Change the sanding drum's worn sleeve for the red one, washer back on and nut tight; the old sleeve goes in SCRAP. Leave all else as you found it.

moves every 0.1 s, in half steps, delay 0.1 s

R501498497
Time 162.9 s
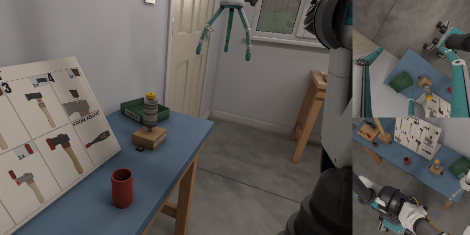C526 R546524453500600500471500404175t500404700i583548700m417548700e630423437

hold
R501500497498502501500
R503502497497504503500e512520515
R503506497495508504500e521536524
R505510496491510505500e527552535
R505518496489514506500e531568544
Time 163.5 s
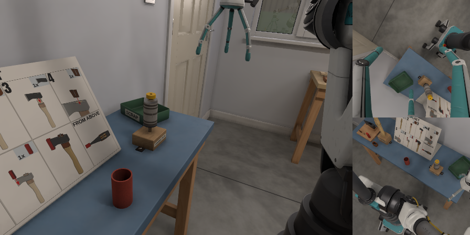C526 R546525453499600498469498405175t500404700i583548700m417548700e632427440

R502522493485516505500e533582552
R499528490483516506500e530596559
R493532486480516505500e524610566
R483536481479516506500e515622571
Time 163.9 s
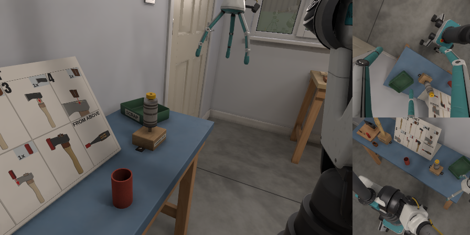C526 R546529451495599490461489409175t500404700i583548700m417548700e637441448

R474540473478516504500e501630574
R465540468480514503500e484636574
R454540461481510500500e465638574
R444536456482508498500e445636573
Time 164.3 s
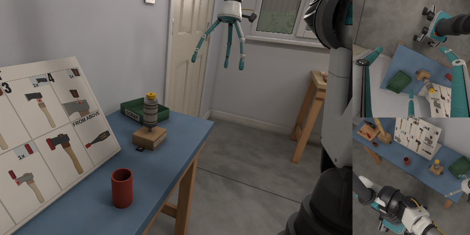C526 R542535448491598480454478414175t500404700i583548700m417548700e637456457

R435530449486504496500e425628569
R427522445489502493500e408616565
R424514442495498493500e389598557
R422506441501498491500e375580549
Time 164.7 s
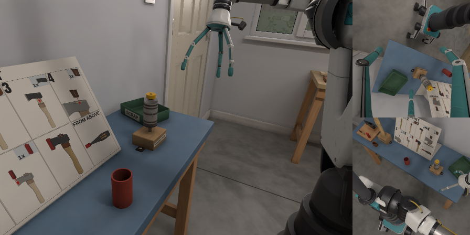C526 R531540439493595471451471418175t500404700i583548700m417548700e622482471

R420498442506496492500e368564541
R420488442510496492500e363542532
R423482445515496495500e362524519
R428474447521496494500e369504513
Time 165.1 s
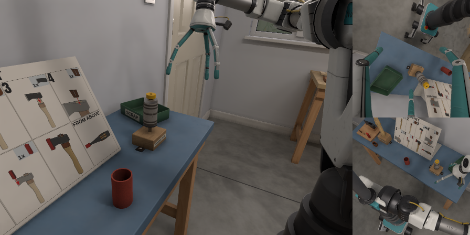C526 R519541430498596473451475416175t500404700i583548700m417548700e600491477

R434470451524496496500e377492506
R440466458525498498500e387480498
R449466463525500498500e398478494
R455466469523500500500e414472490
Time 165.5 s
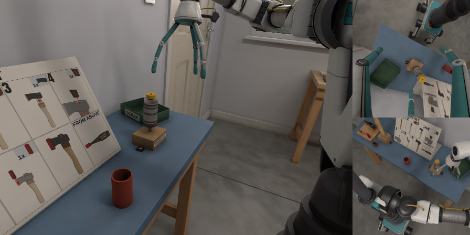C526 R508537424501599485452487413175t500404700i583548700m417548700e579489477

R463470475522500501500e430470489
R471472478518500502500
R479478484513500502500
R487484488509500501500
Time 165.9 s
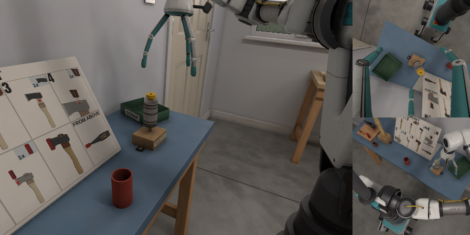C526 R502533421501600496452496412175t500404700i583548700m417548700e570485475

hold
hold
hold
hold
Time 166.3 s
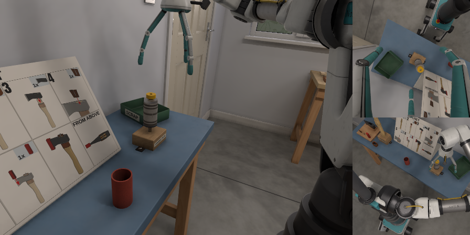C526 R500531420500600499452500412175t500404700i583548700m417548700e566483474

hold
hold
R503496497
R502496495
hold
R502496495
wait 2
R490508489502504499500t500504500i496498500m504498500
R477522478502506499500t500510500i491495500m509495500
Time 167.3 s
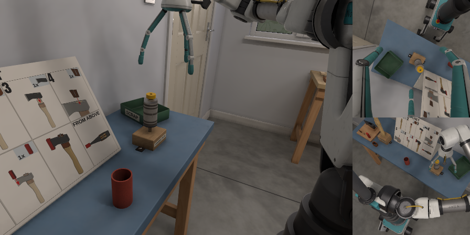C526 R500531420500600500452500412175t500405700i582547700m418547700e565483474

R466534470500508500500t500512500i490494500m510494500
R460538465500508500500t500511500i491494500m509494500
R460540465501508502500t500511500i491495500m509495500
R460542465501508502500t500511500i490495500m510495500
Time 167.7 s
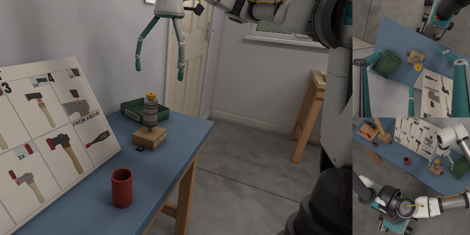C526 R495537415501600500448500415146t500421700i569540700m431540700e558485472

R463544467501508502500t500511500i490495500m510495500
R463546469500508500500t500511500i490494500m510494500e469510490
R469550473500508500500t500511500i491494500m509494500e473514490
R473552478500508500500t500511500i490494500m510494500
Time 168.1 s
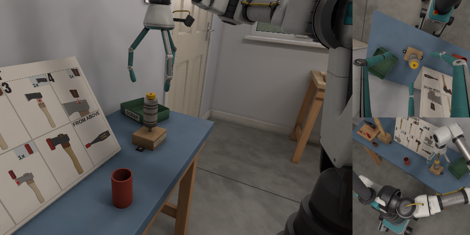C526 R488545410501600500444500417117t500435700i556532700m444532700e552487470

R484552485501508502500t500511500i490494500m510494500
R492546490t500511500i490494500m510494500
R498532494501504502500t500512500i490494500m510494500
Rt500512500i490494500m510494500
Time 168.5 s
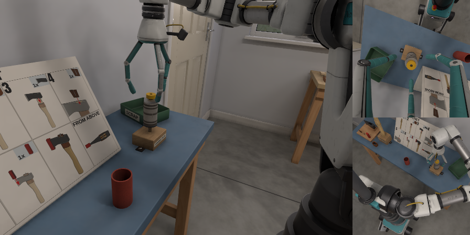C526 R486553409500600500441500419088t500450700i544525700m456525700e550490469

Rt500512500i490494500m510494500
Rt500512500i489494500m511494500
Rt500512500i489494500m511494500
Rt500512500i489494500m511494500
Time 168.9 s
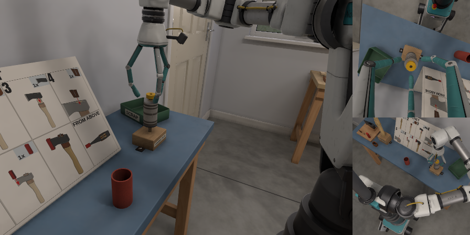C526 R486553409500600500441500419057t500466700i531518700m469518700e550490469

Rt500508498i491495498m509495498
Rt500526492i469482489m531482489
Rt500503500i497498500m503498500
R502496499t500495503
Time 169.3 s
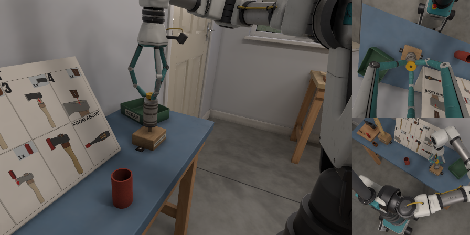C526 R486553409500600500441500419025t500481697i516509697m484509697e550490469

Rt500501501i496498500m504498500
Rt500512496i484491495m516491495
Rt500517495i479488493m521488493
hold
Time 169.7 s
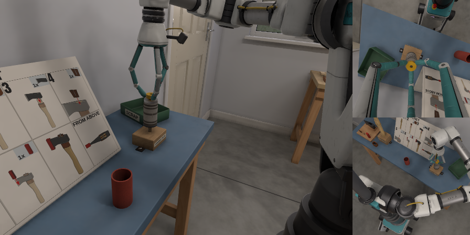C526 R486553409500600500441500419024t500482698i516509698m484509698e550490469

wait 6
R501498497500494500500
R501498497500454500500
R501498497500410500500
R502496499500374500500m519491493
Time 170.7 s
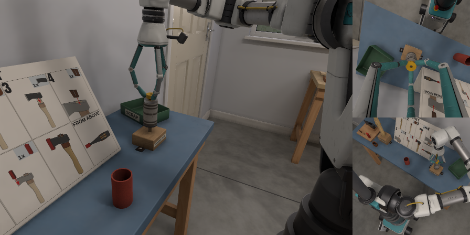C526 R486553409500600500457500410024t500482698i515509698m484508698e550490469

R502496499500358500500e505500502
R501496497500352500500
R501496497500350500500
R501496497500350500500
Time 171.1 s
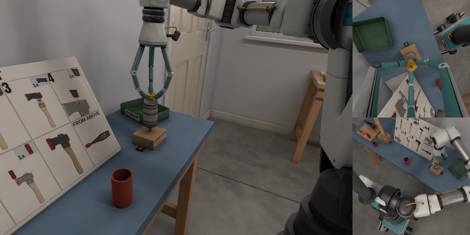C526 R486553409500600500535500406024t500482698i515509698m484509698e550491469

R501498497500350500500
R501498497500350500500e505498502
R501496497501350502500
R501496497501350502500
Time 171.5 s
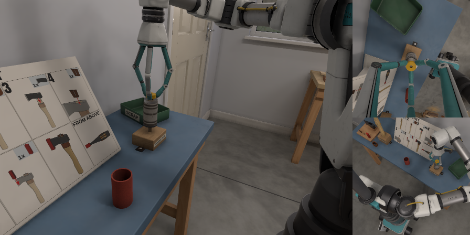C526 R486553409500600500593500462024t500482698i515509698m484509698e550491469

R503496497501350502500t500511497i482489493m520492493
R501498497500350500500
R501498497500350500500
R501496497500350500500e505498502
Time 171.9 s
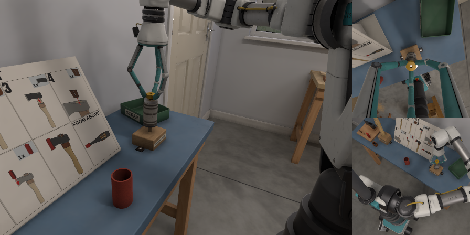C526 R486553409500600500590500543024t500481698i516509698m484509698e550491469

R501496497500350500500
R501496497501350502500
R503498497501350502500
R503496497500350500500
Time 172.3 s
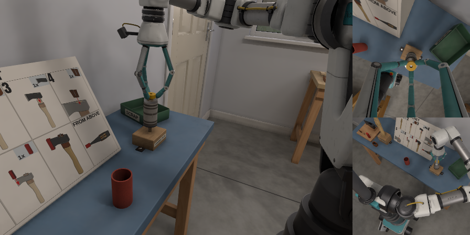C526 R486553409500600500539500592024t500481698i516509698m484509698e550491469

R501496497500350500500e505500502
R501496497500350500500
R501496497500350500500
R501498497500352500500
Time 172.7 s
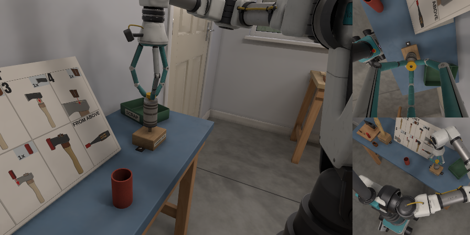C526 R486553409500600500458500591024t500481698i516509698m485509698e550491469

R501498497500352500500i480491492m518491493
R501496497500350500500e505500502
R503496497500350500500
R503496497500350500500
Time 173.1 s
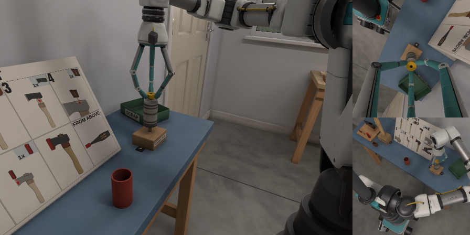C526 R486553409500600500402500521024t500482698i516509698m484509698e550491469

R501496497500358500500
R501496497500396500500
hold
hold
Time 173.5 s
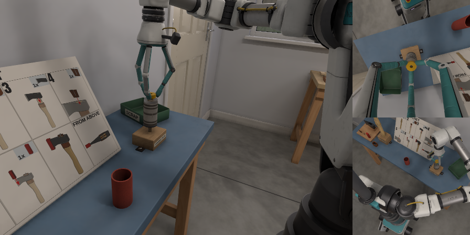C526 R486553409500600500409500459024t500482698i515510698m484509698e550492469

hold
R501498497500498500500i482489493
hold
hold
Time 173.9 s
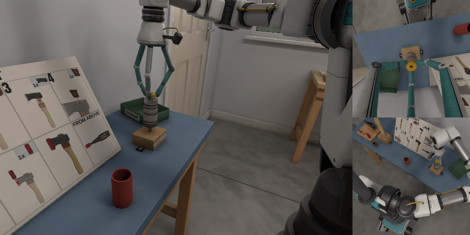C526 R486553409500600500410500456024t500482698i516509698m484509698e550492469

hold
R501496497500502500500t500505499i490495497m510495497
R501496497500512500500t500501500i500500501m500500501
R501498497500552500500t500499500i501500500m499500500
R501498497502594499500t500499500i501501500m499501500e506496504
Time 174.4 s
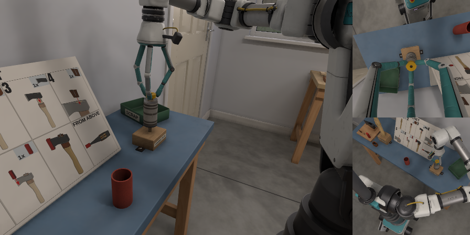C526 R486553409500600499407500463027t500480699i517509699m483510699e550492469

R501500497502628499500t500498499i501501499m498501499
R501498497502644499500t500497500i502502500
R501498497501648502500m498501500
R501496497501650502500i502502500m498501500e508498504
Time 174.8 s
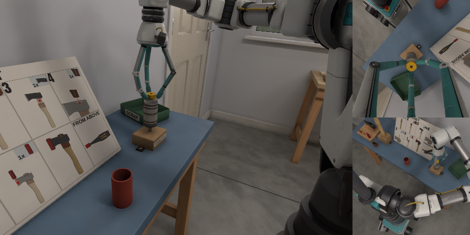C526 R486553409501600500406500535032t500477698i519511699m481511698e550492469

R501496497501650502500t500498501i502501501m497501501
R501496497500650500500t500498501
R501498497500650500500t500498501i502501501m498501501
R501498497500650500500
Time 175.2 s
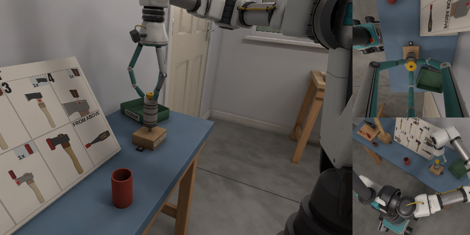C526 R486553409500600500463500593037t500475699i521512700m478512699e550491469

R501498497500650500500t500499500e505498502
R501498497500650500500
R501498497500650500500
R501498497500650500500
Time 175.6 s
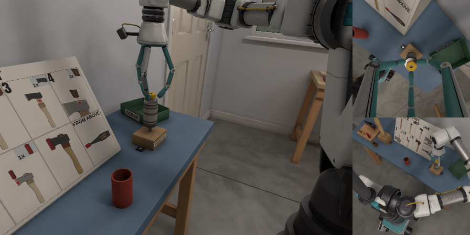C526 R486553409500600500544500590038t500474699i522513700m478513700e550491469

R501498497500648500500e508498504
R501496497500648500500
R501496497502650499500
R503498497502650499500
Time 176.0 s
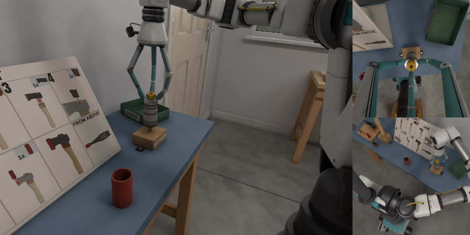C526 R486553409500600500596500529038t500474699i522513700m478513700e550491469

R501498497502650499500
R501498497500650500500e505498502
R501498497500650500500
R501498497500650500500
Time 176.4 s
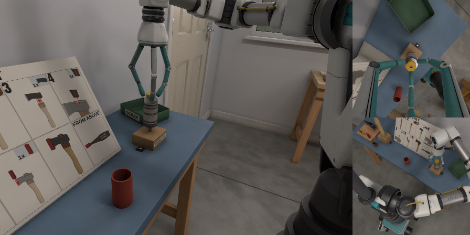C526 R486553409500600500586500449038t500474699i522513700m478513700e550491469

R503498497500650500500
R501498497500650500500
R501498497500650500500e505498502
R501498497500650500500
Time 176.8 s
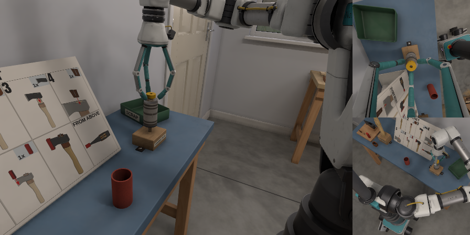C526 R486553409500600500520500402038t500474699i522513700m478513700e550491469

R501496497500650500500
R501496497500642500500
R501496497500602500500
R501498497500558500500
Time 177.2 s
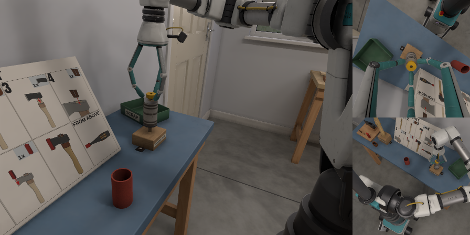C526 R486553409500600500446500416038t500474699i522513700m478513700e550491469

hold
hold
hold
hold
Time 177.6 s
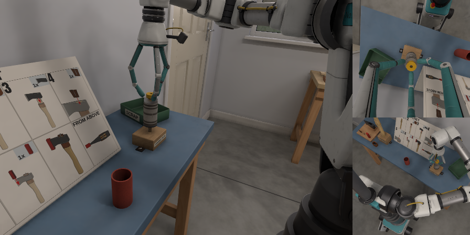C526 R486553409500600500438500422038t500474699i522513700m478513700e550491469

Rt500505500i495497500m505497500
hold
Rt500505500i495497500
Rt500505500i495497500m505497500
Rt500505500i495497500
Rt500501500i497498499m502499499
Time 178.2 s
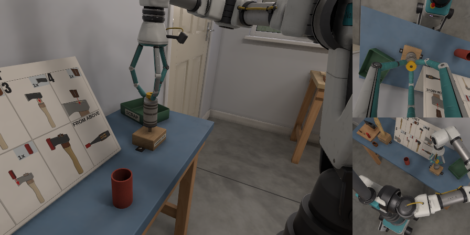C526 R486553409500600500438500421026t500481700i517510701m483510700e550491469

Rt500505498i492495497m507496497
Rt500509496i487492494m513493495
Rt500511496i485491494m515492495
Rm514492495
R501498497500476500500
R501498497500432500500e504496501
R501496497500388500500
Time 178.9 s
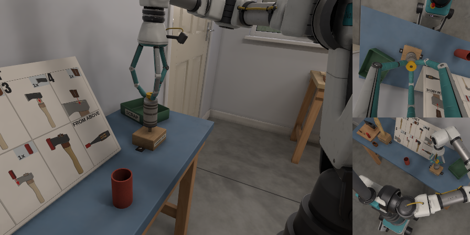C526 R486553409500600500443500418024t500482699i516509700m484509699e550491469

R501496497500362500500
R501496497500352500500
R501496497500350500500
R501496497501350502500e505500502
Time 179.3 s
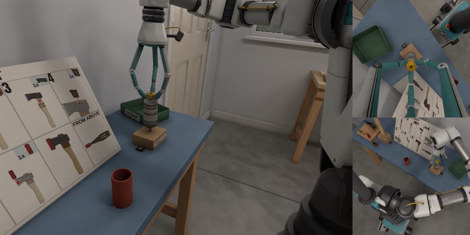C526 R486553409500600499512499401024t500482699i515510700m483509699e550491469

R501496497501350502500
R501496497501350502500
R501498497502350499500
R501498497502350499500i487490495m515494495
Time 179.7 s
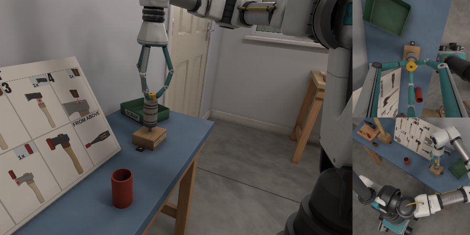C526 R486553409500600499581500442024t500482699i515510700m483509699e550491469

R501496497500350500500e503500501
R501496497500348500500
R501496497500348500500
R503496497501350502500
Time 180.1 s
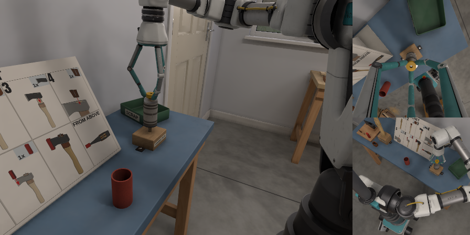C526 R486553409501600500598500521024t500482699i516509700m484509699e550491469

R501496497500350500500e508500504
R501496497498350501500
R501496497500350500500
R501498497500350500500
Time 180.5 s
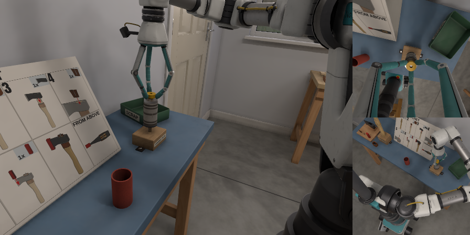C526 R486553409500600500550500587024t500482699i516509700m484509699e550491469

R501496497500350500500
R501496497500348500500e503500501
R501496497500348500500
R501496497500348500500
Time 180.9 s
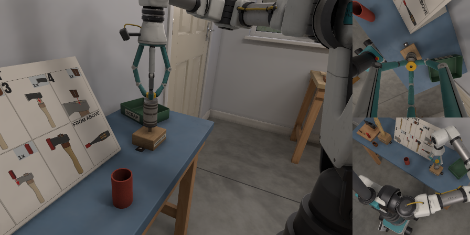C526 R486553409500600500470500595024t500481699i516509700m484509699e550491469

R501496497500350500500
R501496497500350500500e508500504
R501496497500350500500i485492494m514493495
R501496497500350500500
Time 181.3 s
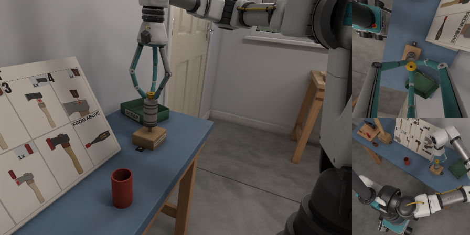C526 R486553409500600500409500541024t500481699i516509700m484509699e550491469

R501496497500350500500
R501496497500374500500
R502496499500418500500
Ri486491495
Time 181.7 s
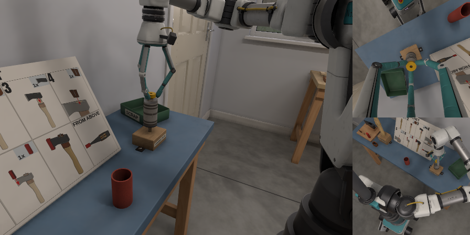C526 R486553409500600500406500466024t500481699i515509699m484509699e550492469

hold
hold
R501498497
Rt500507498i489493496m511495496
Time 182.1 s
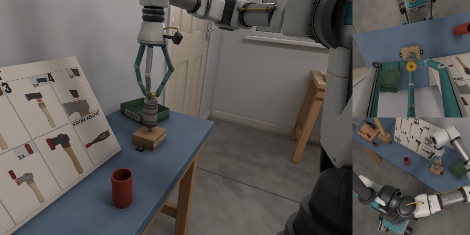C526 R486553409500600500410500457024t500482699i516509700m484509699e550492469

R501498497500502500500t500502500i496497499m504498499
R501496497500512500500t500499500i501500500m499500500
R501496497500550500500t500499500i501501500m499501500e503494501
R501498497500594500500t500498500i501501500m498501500
R501498497500628500500t500498500i502501500m498501500
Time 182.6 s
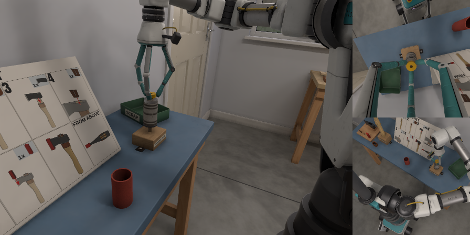C526 R486553409500600500403500477029t500479699i518510700m482511699e550491469

R501498497500644500500t500495500i505503500m496502500
R501496497500648500500
R501496497500650500500e505498502
R501496497500650500500m499501500
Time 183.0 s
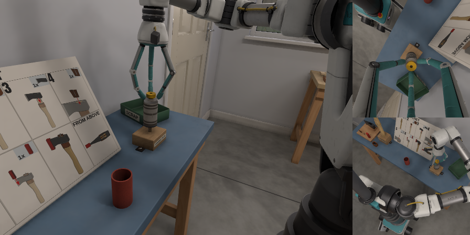C526 R486553409500600500416500554038t500475699i523513700m478512700e550492469

R501498497500650500500i500500499
R501498497500650500500
R501498497500650500500e505498502
R501498497500650500500
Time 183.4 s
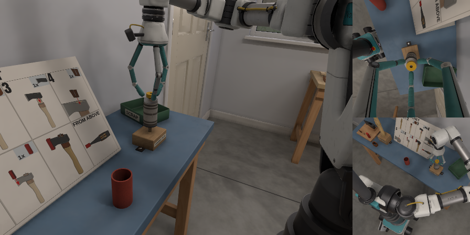C526 R486553409500600500483500599039t500475699i523513699m478513700e550491469

R501496497500650500500
R503498497500650500500
R503498497500650500500
R501498497502648499500e503498501
